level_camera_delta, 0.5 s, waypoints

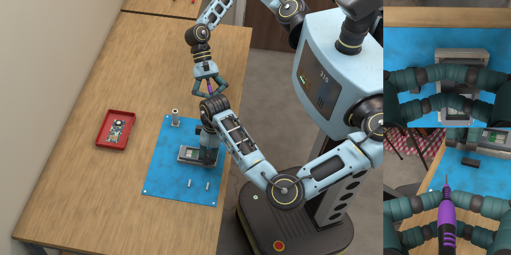R 69 1054 937, 22 66 -71, -97 13 -19, 3, tips 18 -10 107, 19 9 108, -19 5 109, -19 -4 109. L 57 1116 773, -4 100 1, -19 0 -98, 0, tips 19 4 106, 19 -6 107, -19 -5 107, -19 5 107. Base. Camera 1135, 0 79 62, 100 0 0

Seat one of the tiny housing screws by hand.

R500501500499500500497t500509493i509485486m500482484r500518483 L500501499500500501500t500491493i500515486m500515486r500485486
